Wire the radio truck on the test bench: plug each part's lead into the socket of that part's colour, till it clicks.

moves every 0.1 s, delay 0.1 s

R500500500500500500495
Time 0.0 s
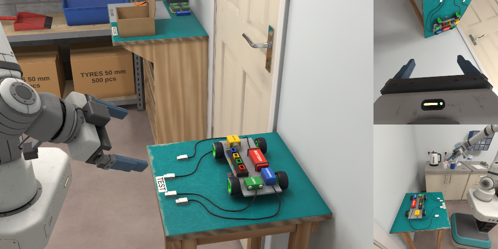C530 R474613427568554550466464587110e392541470

R503504505498496500500
R508512512494489501490
R512517517492483501500
R514519518491482500495
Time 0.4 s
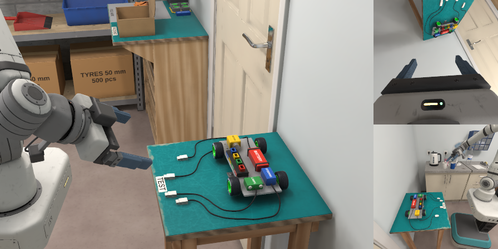C530 R476616430562557553458468585100e393541469

R512518519491482500500
R511518520491481500495
R511517519492481499500
R511517519492481499496
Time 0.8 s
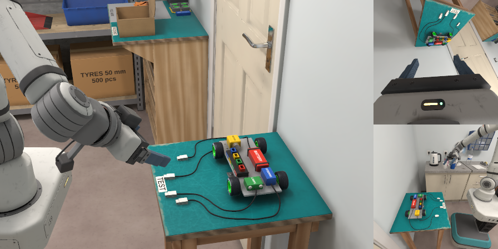C530 R481623438547564560437477574090e398542465

R509517519492482499500
R509516520492482498495
R508516519493481498500
R508515519493481498496
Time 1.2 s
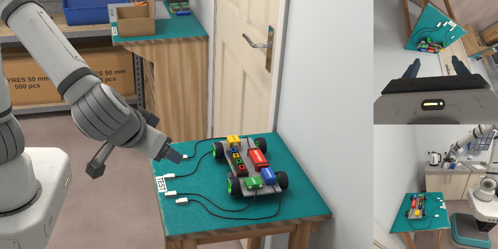C530 R485630446533570563419486557081e404543462

R508515519493481498500
R508515519493481497495
R507515519494481497500
R507515520494481497496
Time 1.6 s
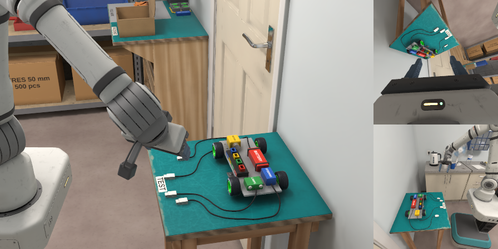C530 R488636453518576563406494534072e410545461

R507514520494481497500
R506513520494481497496
R506513519495481497500
R506513519495481497495
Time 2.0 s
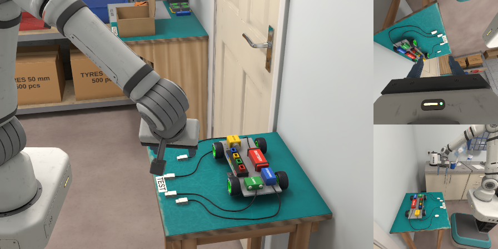C530 R491642461504580559400499508064e417546462

R506514519495481497500
R505513519495481497496
R504513520496480497500
R504513520496480497496
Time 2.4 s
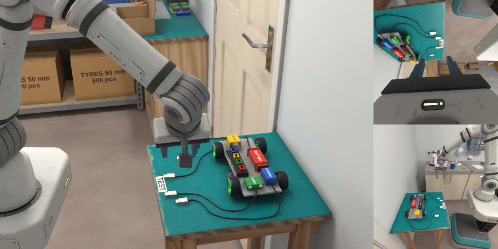C530 R493647469492584553402503481055e423548464

R504513520496480497500
R503513519496481497495
R503513519497481497500
R503513519497480497496
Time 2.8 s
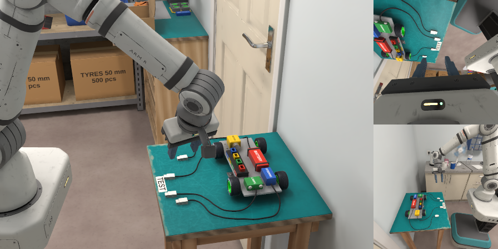C530 R494652476482588544411505455046e429550467

R503513520497480497500
R502513520497480497496
R501514520497480498500
R501514519498480498496
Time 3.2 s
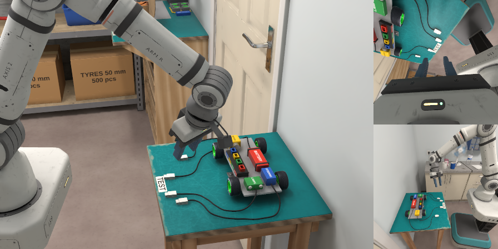C530 R496658484474590535428505431038e434552471

R501515520498480498500
R500515520498480498500
R499516520498480499500
R498516520498480499500
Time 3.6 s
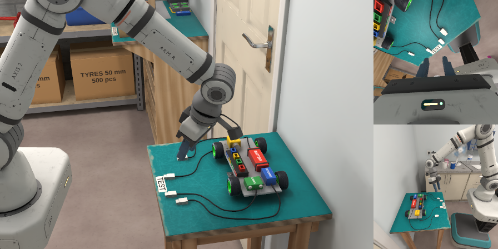C530 R496664492468592523450504414034e439555477

R498516520498480499500
R497517520498480500500
R497518520499480500500
R496519520499480501500
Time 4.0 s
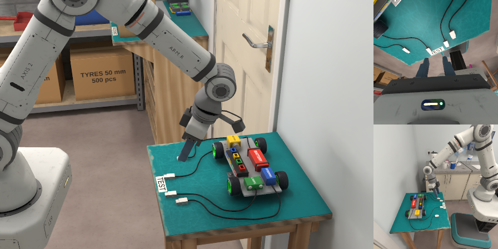C530 R495671500463592511476502403034e444558483

R495519519499480501500
R494520519499481501500
R494519518499485502500
R494517516499490503500
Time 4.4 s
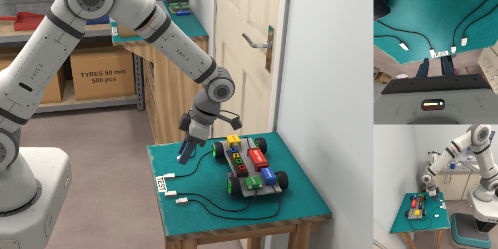C530 R493679508460592499503501400034e449563491

R495512512499495502500
R497507506
R498502502500500500500
hold
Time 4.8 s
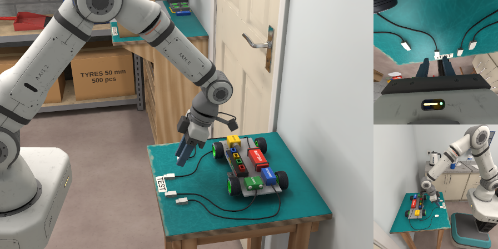C530 R492683512458591495510500401034e452566496

R500500501
hold
hold
R499501499500500500496
R496509497
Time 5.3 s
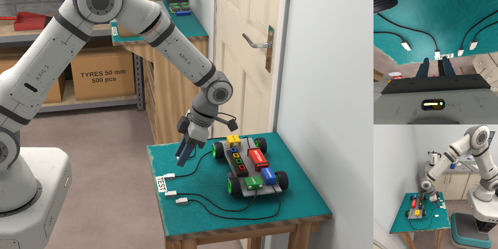C530 R492683512458591496510500400034e452566496

R491518495500500500493
R489523496
R489523497500499500500
R491519498
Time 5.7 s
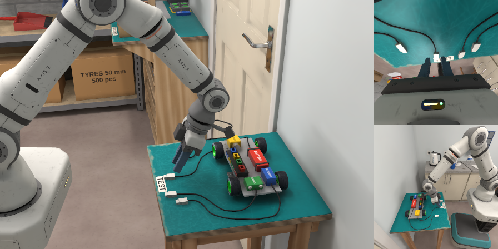C530 R489689511458591496510500400027e453567496

R493514499
hold
R499502500
hold
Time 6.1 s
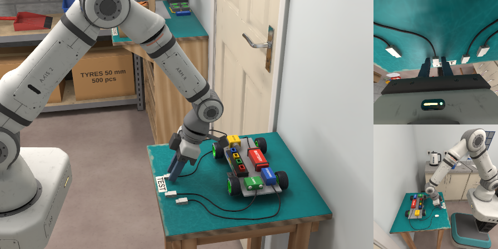C530 R486695510458591495511500401027e455569497

R500500500500500500472
R500500500
hold
hold
hold
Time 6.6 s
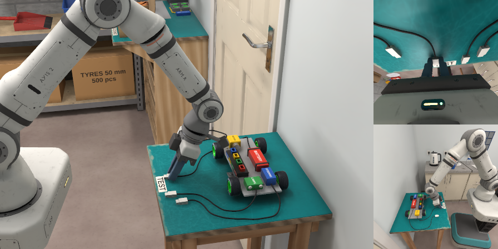C530 R486695510458591495511500401015e455569497

hold
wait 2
R501491500501500495500
R502482500503500490500
R504476500505501485500
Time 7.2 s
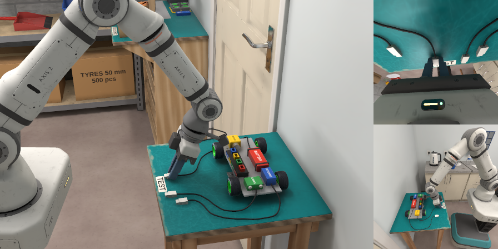C530 R487693510462592496511500401015e454568497

R506477501505501483500
R510478501505500482500
R511479502505500481500
R514480502505500481500
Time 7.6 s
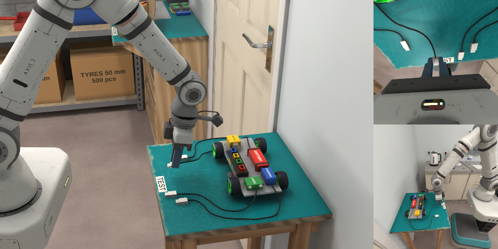C530 R489684511484599503511504401015e441558493

R515481502505501481500
R517482502505500481500
R519484502505500481500
R521485503504500481500
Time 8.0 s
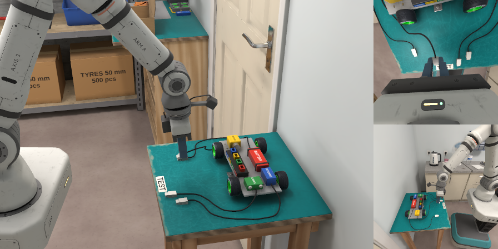C530 R496677511511599509512508401015e430551489

R522486503504501481500
R523487503504501481500
R525488503504501481500
R526491504503500481500
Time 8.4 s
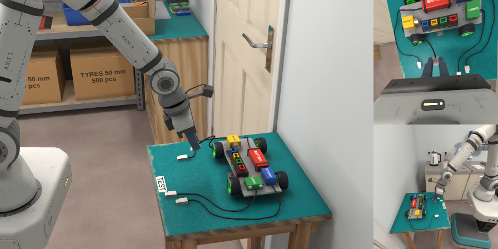C530 R505672512537592514514510401015e424548487

R527492504502500480500
R526493504502500480500
R526494504502501480500
R525497505502501481500
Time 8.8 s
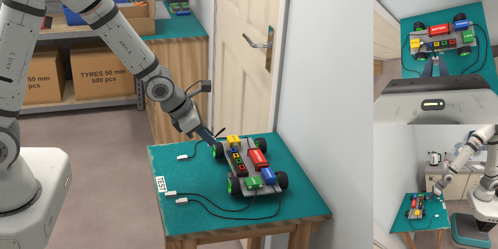C530 R516668514560578517516508402015e426549488

R524499504501500481500
R522501504501500480500
R520503504501500480500
R516506503500500480500
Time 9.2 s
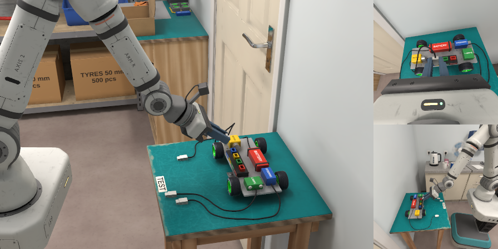C530 R525668515579559517517505402015e433553491

R513509503499500482500
R510512502499501488500
R508513502
R505510501
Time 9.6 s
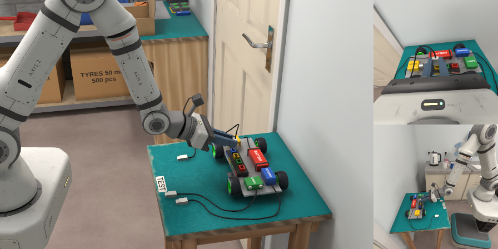C530 R530672516589542516518500402015e444560496

R502506500
hold
R500501500
hold
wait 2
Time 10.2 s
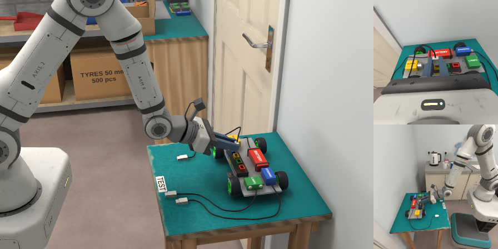C530 R531675517589542516517500402015e448563497

R500501499499499499500
R500503499498499498500
R500505499
R500505500
R500505500
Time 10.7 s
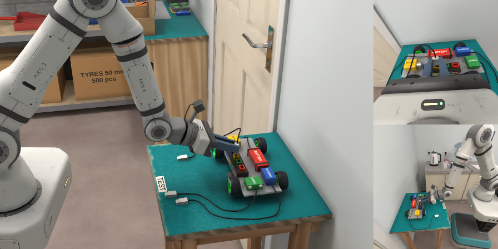C530 R531676516590541516518498402015e449564497

R500506500
R500507500
R500508500
R500510500
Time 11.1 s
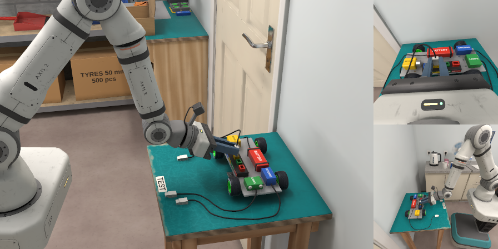C530 R531678516590541516518498402015e451566498

R500513500
R500514500
R500515500
R500510500
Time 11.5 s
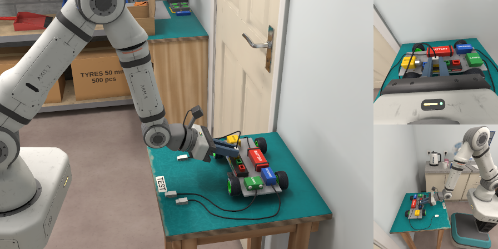C530 R531679516591539516518498402015e453568499

R500507500
R500503500
R500499500
hold
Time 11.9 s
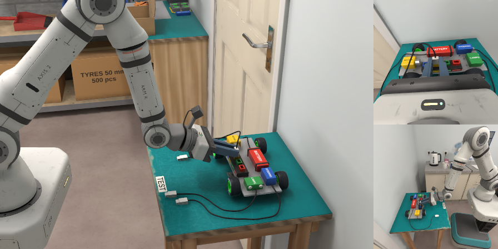C530 R531679516591539516518498402015e452567499

hold
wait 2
R500498500
hold
hold
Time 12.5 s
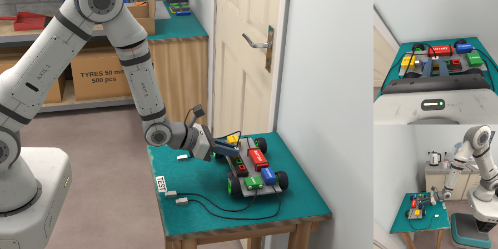C530 R531679516590541516518498402015e451567498

R499498500500500499510
R499498500500500499506
hold
R499499500
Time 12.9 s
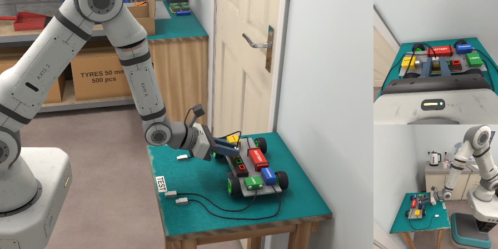C530 R531679516590541516518498402024e451566498

hold
hold
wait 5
R500501500
hold
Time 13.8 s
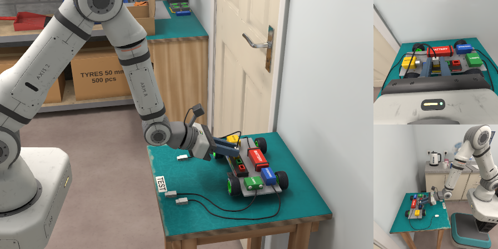C530 R531679516590541516518498402021e451566498

hold
hold
R493498498500500503500
R487497497499500507500
R484496496499499512500
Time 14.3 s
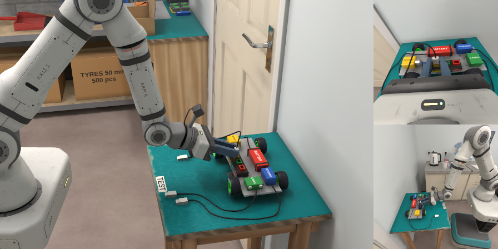C530 R530679516589542516518498402021e451566498

R485499496499499516500
R486500495498499519500
R485500494498499519505
R485500492498499519500
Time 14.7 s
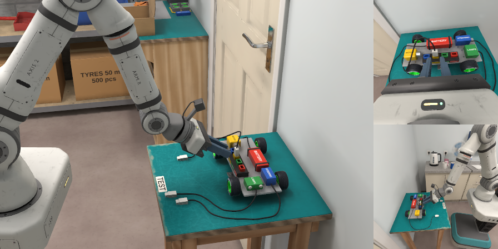C530 R524678515579559516520501402021e442559494

R484501490497500520509
R484501490497500520500
R484500490497500519503
R483502488497500519500
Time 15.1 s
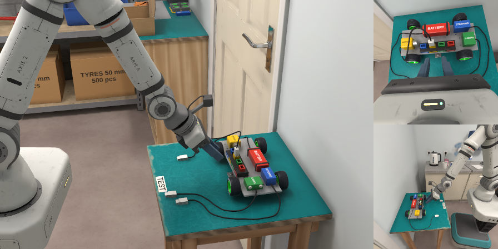C530 R518678511560579514520503402030e435554490

R483502488496500519500
R483503487496500520500
R484503486496501519500
R484503486496501519500
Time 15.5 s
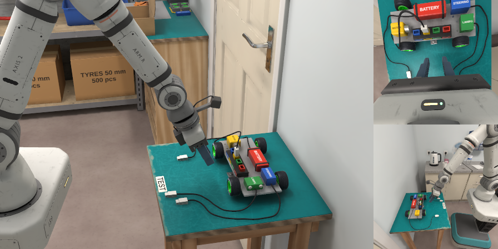C530 R511679507537592510519504402033e433552487

R484503486496501519500
R484503487496501519500
R485504487496501519500
R485503488495501519500
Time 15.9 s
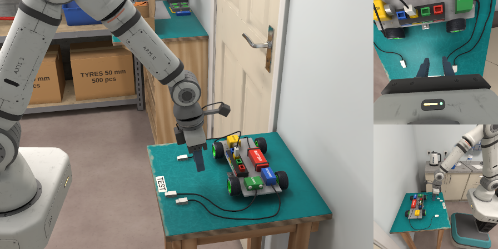C530 R504680501512599505516503401033e436554486

R486503488495500519500
R486503489495500519500
R487504490496500519500
R488504491496501519500
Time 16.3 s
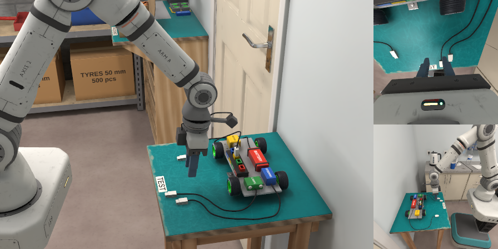C530 R499681496486599499515501401033e442557486

R489505491496500518500
R489507492496501515500
R489510493497501510500
R492508496499501505500
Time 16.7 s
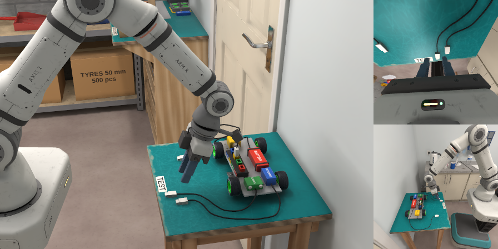C530 R494683493462592495514500401033e451564487

R495505498
hold
hold
R500500500
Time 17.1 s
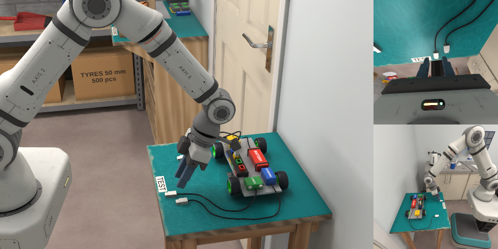C530 R492686492458591494513500401033e453565486

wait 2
R496507499500500500496
R492514498500500500491
R491518498
R492517498
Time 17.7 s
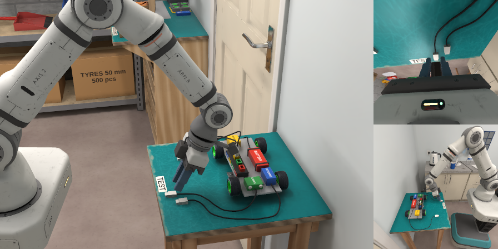C530 R490689491458591494513500401024e454566487

R493514499
R495510499
R498505500
R499502500500500500497
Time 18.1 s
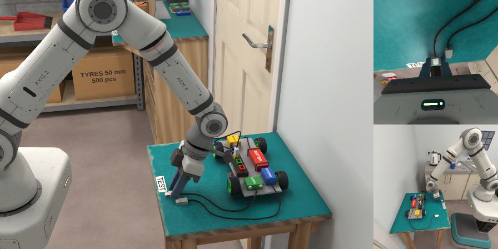C530 R487695491458591494513500401024e456568487

hold
R500499500500500500476
hold
hold
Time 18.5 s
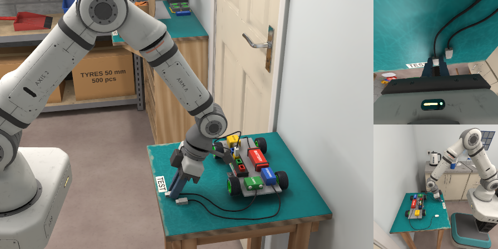C530 R487695491458591494513500401015e456568487

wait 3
R501491500501500495500
R502483501502500490500
R504477502503500484500
R506478503503500482500
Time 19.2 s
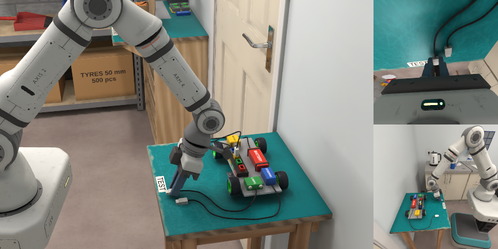C530 R488692491464593495513500401015e452564486

R509478504503500482500
R510479505504500482500
R513481506504500481500
R515483507504499481500
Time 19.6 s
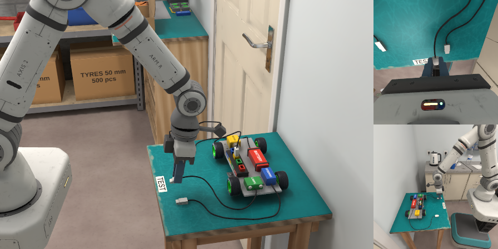C530 R491683493488599500513501401015e438555484

R517483508503499481500
R518484509503499481500
R520485509504499481500
R521487510504499481500
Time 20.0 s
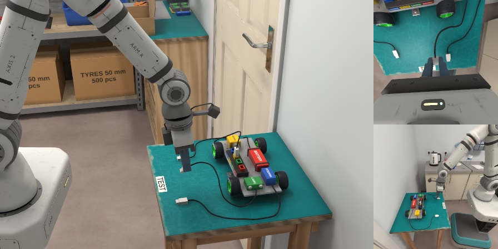C530 R498676496515599504515502401015e428549483

R523488510504499481500
R524489511503499481500
R525491511503500481500
R526492512504500481500
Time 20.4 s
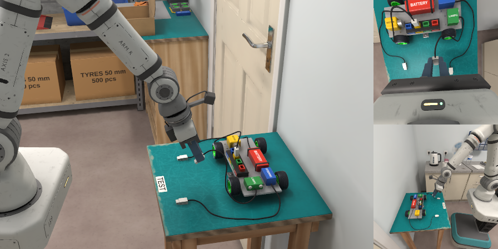C530 R507672500540591509517502401015e424548483

R527494512504499481500
R526495511503499481500
R525498511503500480500
R524499510503500480500
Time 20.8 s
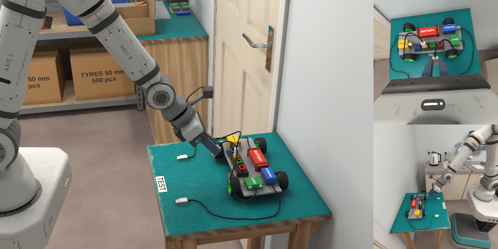C530 R517669504562577513518502402015e427549485

R523502509503500481500
R521504508503500481500
R517506506502500480500
R513508505502500481500
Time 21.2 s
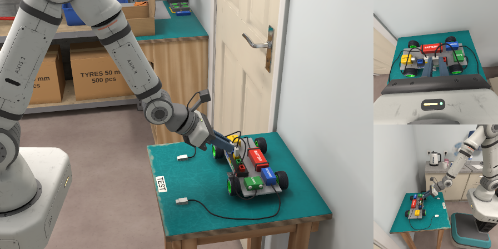C530 R527670508580558515518501402015e437554489

R510512503501500488500
R508514502
R505510501
R502505500
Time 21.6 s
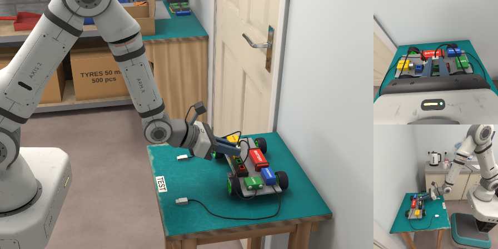C530 R531674509589543516518499402015e448562492

R501502500
R500501500
hold
hold
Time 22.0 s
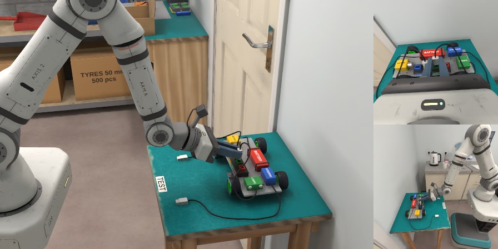C530 R532676509589543516518499402015e449563493

R500500500
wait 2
R500501500
R500504500501500499500
R500506500
R500506500
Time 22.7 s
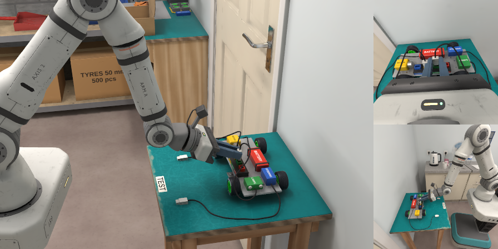C530 R532677509589542516518499402015e450564493

R500506500
R500508500
R500510500
R500512500
